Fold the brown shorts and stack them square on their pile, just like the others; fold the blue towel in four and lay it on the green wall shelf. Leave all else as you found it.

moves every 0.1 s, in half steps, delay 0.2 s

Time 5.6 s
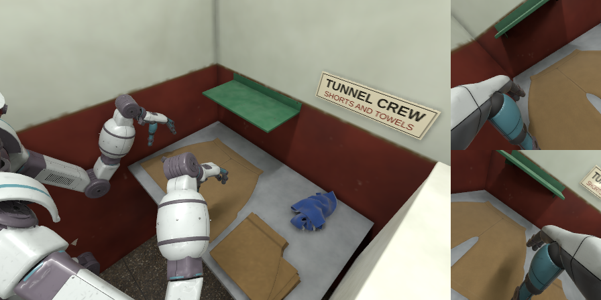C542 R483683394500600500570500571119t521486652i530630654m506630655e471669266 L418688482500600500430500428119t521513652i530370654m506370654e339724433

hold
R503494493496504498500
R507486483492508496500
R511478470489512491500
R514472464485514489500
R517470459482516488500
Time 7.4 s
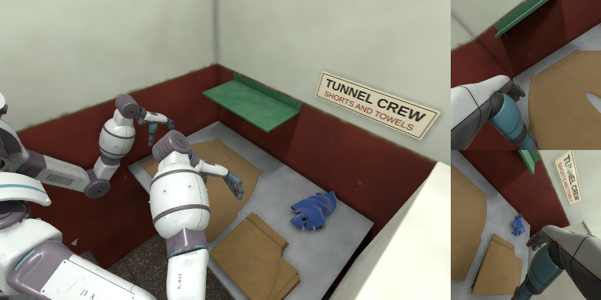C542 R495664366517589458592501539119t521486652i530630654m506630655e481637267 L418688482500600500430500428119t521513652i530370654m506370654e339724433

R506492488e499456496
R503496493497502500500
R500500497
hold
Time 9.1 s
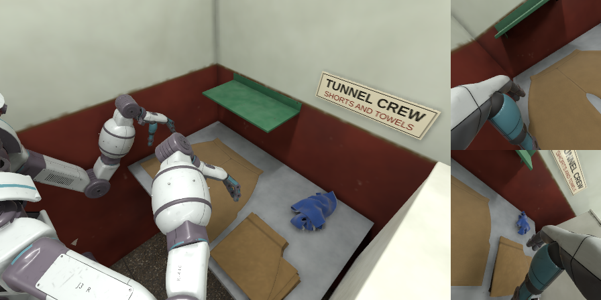C542 R491671372506595470595504531119t521486652i530630654m506630655e482628267 L418688482500600500430500428119t521513652i530370654m506370654e339724433

R463544548531514523500e500510500
R460544550531518527500
R454544552532520529500
R450542554533522533500
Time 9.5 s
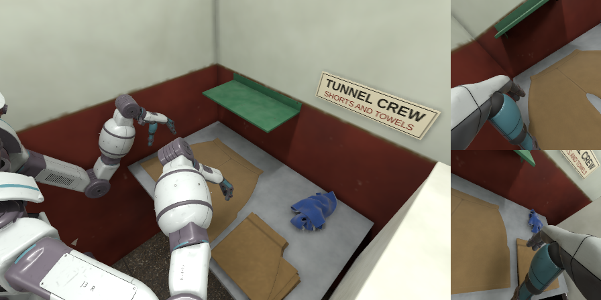C542 R483681383489599489596513524119t521486652i530630654m506630655e482631268 L418688482500600500430500428119t521513652i530370654m506370654e339724433

R446540555534526537500
R443536557533530540500
R440534557533532543500
R439530555532536546500e496520498
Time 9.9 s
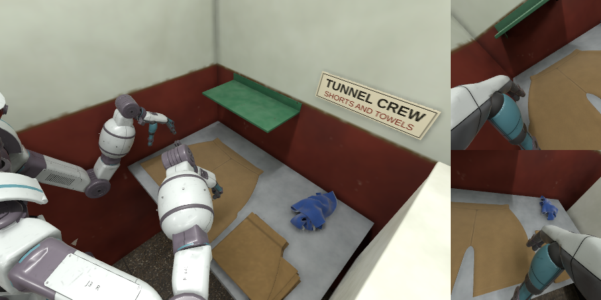C542 R471689396466593515594532513119t521486652i530630654m506630655e482635269 L418688482500600500430500428119t521513652i530370654m506370654e339724433

R439526555531540551500
R440520554527544556500
R442516553525546560500
R445512551523548564500
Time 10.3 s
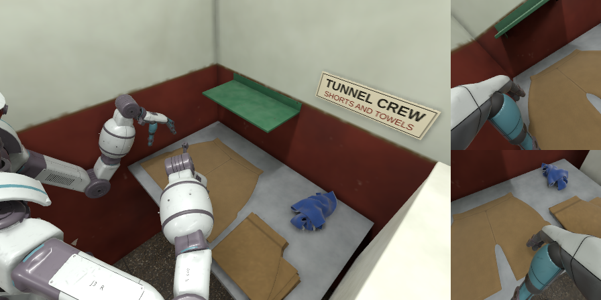C542 R458694409446571545579561499119t521486652i530630654m506630654e482640270 L418688482500600500430500428119t521513652i530370654m506370654e339724433

R451508549519552569500
R459504546516554572500e490528497
R464502542513554574500e490528497
R470498541511554578500e489532495
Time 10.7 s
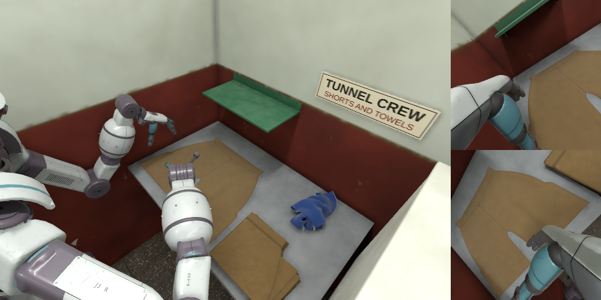C542 R446695421442535574540591489119t521486652i530630654m506630654e480648270 L418688482500600500430500428119t521513652i530370654m506370654e339724433

R477496540508556585500e489538498
R487486544507556590500e488536501
R493480546509556594500e488538504
R503466549512554597500e489540508
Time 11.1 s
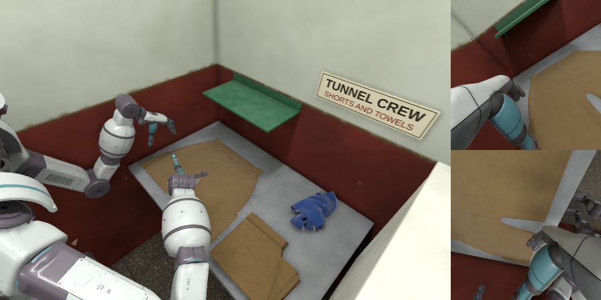C542 R442692431466501594479597491119t521486652i530630654m506630654e478655270 L418688482500600500430500428119t521513652i530370654m506370654e339724433

R510452552515548595500e490542514
R522434556520544591500e492542520
R533422555525542585500e492540527
R542414553527540581500
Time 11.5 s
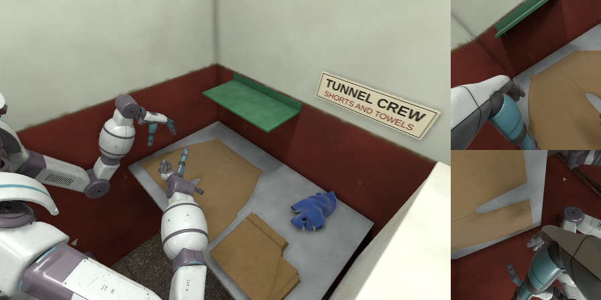C542 R444684442509484598423562517119t521486652i530630654m506630654e476663272 L418688482500600500430500428119t521513652i530370654m506370654e339724433

R550410550530536577500
R557412546530536574500e491552543
R562422537529536573500e489552547
R567432529528536571500e492542547
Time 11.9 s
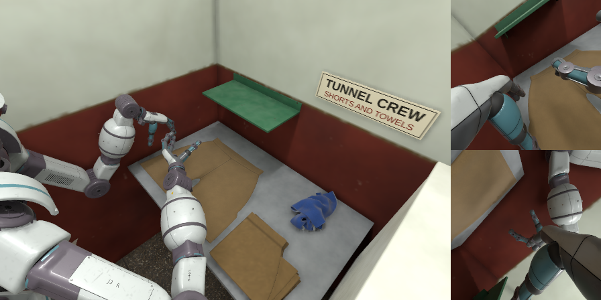C542 R456666452545483587412505547119t521486652i530630654m506630654e477668279 L418688482500600500430500428119t521513652i530370654m506370654e339724433

R567446522527534569500e493540549
R565462516524534569500e493536549
R561478511520532567500e493534549
R558490506517532566500e490530549
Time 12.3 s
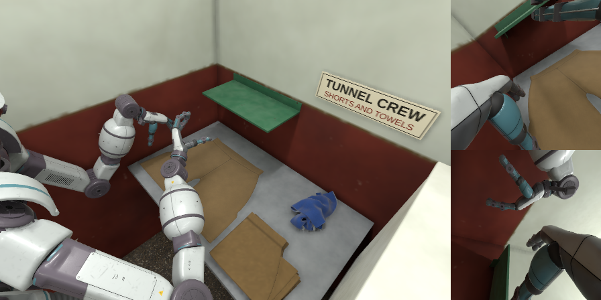C542 R470654457570499571436455562119t521486652i530630654m506630654e475676289 L418688482500600500430500428119t521513652i530370654m506370654e339724433

R550506502513530564500e490530549
R542514500511530561500e490526549
R535524498508530560500e490524549
R527530493506528557500e489522544
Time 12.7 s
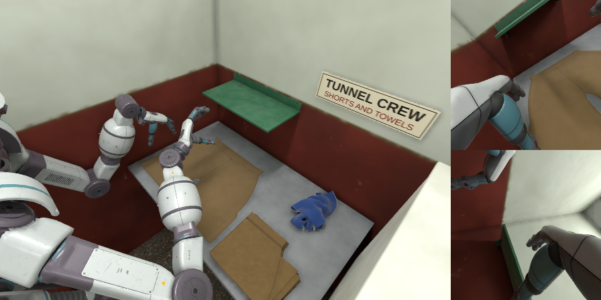C542 R482655458578528556479427565119t521486652i530630654m506630654e474682299 L418688482500600500430500428119t521513652i530370654m506370654e339724433

R520538491503528554500e490522541
R514542488501528550500e489522540
R509542484500526549500e486520536
R503546480496524547500e487518531
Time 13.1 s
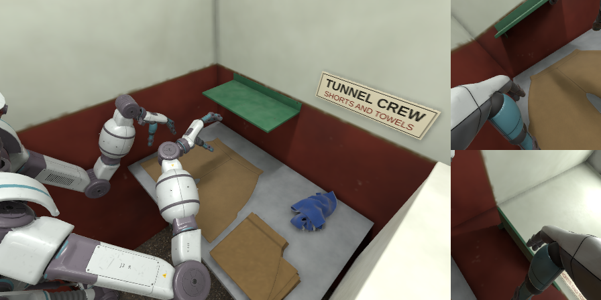C542 R487663456570557544523425562119t521486652i530630654m506630654e472687307 L418688482500600500430500428119t521513652i530370654m506370654e339724433

R501548477494524543500e487518526
R499548474493524539500e487518524
R497548471491522536500e487518519
R494548470491520533500e487518516
